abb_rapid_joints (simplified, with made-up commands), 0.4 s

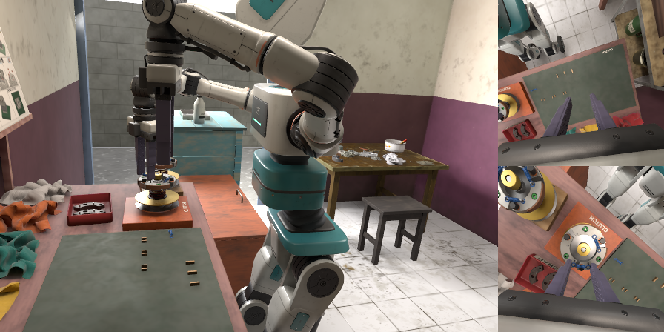R joints 102 17 -94 86 -79 90 -146, 474 -44 1002, 0 -1 -100, -57 82 0, 45. L joints 144 60 -118 93 -63 109 26, 407 372 1177, 0 0 -100, 8 100 0, 44. Torso joints 372. Base. Camera 390 1071 1368, -20 -94 -29, -98 19 7
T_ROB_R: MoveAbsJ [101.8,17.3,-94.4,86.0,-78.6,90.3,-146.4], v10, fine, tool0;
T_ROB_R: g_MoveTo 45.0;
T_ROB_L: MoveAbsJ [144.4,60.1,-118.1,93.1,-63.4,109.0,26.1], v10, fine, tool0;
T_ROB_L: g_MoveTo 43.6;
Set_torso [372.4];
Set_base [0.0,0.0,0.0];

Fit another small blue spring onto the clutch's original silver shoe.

T_ROB_R: MoveAbsJ [101.7,17.7,-94.4,86.9,-78.7,90.1,-146.3], v10, fine, tool0;
T_ROB_R: g_MoveTo 35.1;
